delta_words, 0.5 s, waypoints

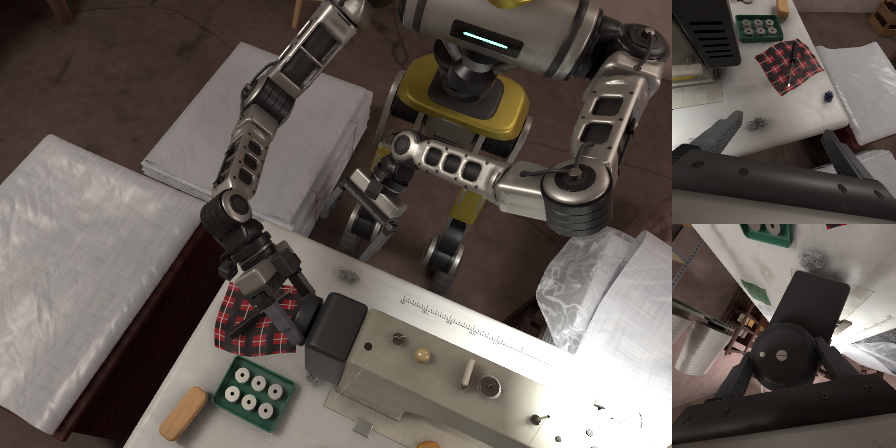R -8 741 222, 60 46 -65, 34 59 73, 81. L 64 824 421, -52 73 -44, -65 0 76, 110. Camera 926, 5 88 47, 100 -5 0

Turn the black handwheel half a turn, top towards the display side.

R away 1 tipnear 30 tipleft 14 close 10 L right 0 tipaway 0 open 1
